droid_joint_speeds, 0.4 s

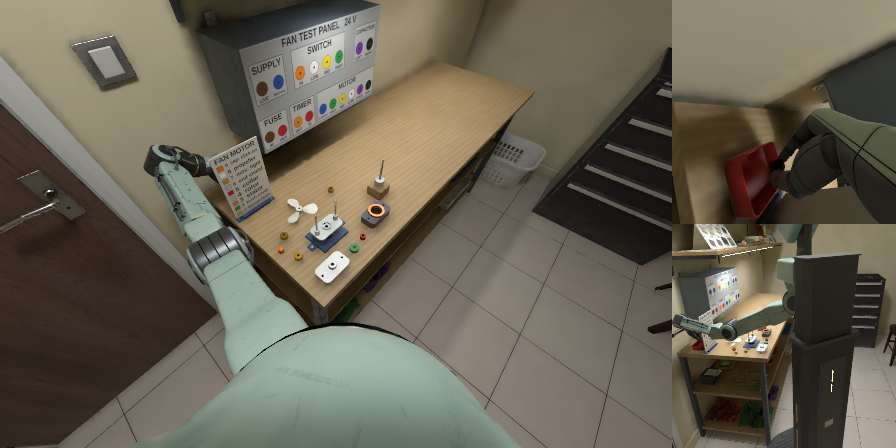R joints -44 58 42 -50 -86 41, 734 392 63, 8 -44 -89, 98 -11 15, 7, tips 20 38 148, 21 74 150, 9 54 77, -13 51 69. Torso joints 505. Base. Head 5 52. Camera 105 7 678, 61 5 -79, 9 -100 0

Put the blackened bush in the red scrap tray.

[0.00, -0.03, -0.16, -0.03, 0.14, 0.16, 1.00, 0.000, 0.000, 0.000, 0.002, -0.001, 0.000, 0.000, 0.000, 0.000, 0.000, -0.002, 0.000, 0.000, 0.000, 0.000, 0.000, 0.00, 0.00]
